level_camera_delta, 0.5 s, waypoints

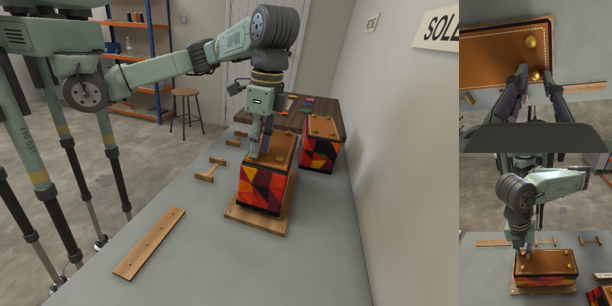R 79 237 451, 0 100 0, -47 0 -88, 26. Base. Camera 1209, 3 49 87, 100 -6 0

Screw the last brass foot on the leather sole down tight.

R431454525500500500550 B500500500
